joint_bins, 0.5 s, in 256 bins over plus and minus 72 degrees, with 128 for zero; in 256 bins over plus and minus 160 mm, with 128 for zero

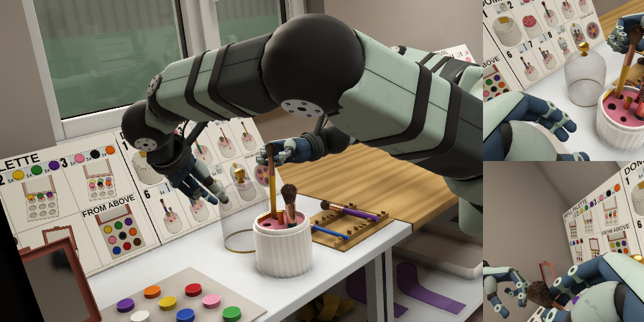R joints 111 42 44 122 -34 11 0, 469 27 217, -14 99 0, 99 14 -4, 8, tips 12 28 104, 20 48 105, 5 50 106, -8 36 47. L joints 140 44 35 90 27 -56 -43, 491 201 203, -48 -35 -80, -78 59 21, 22, tips 13 -22 105, 20 -57 105, 5 -57 105, -9 -34 56. Torso joints 581. Base. Camera 91 809 469, 48 -83 -28, -88 -46 -12

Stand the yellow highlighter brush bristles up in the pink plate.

127 128 128 127 127 128 128 0 128 128 128 128 128 128 128 128 128 128 128 128 128 128 128 128 128 128 128 68 128 128 128 128 128 128 128 128 128 128 128 128 128 128 128 128
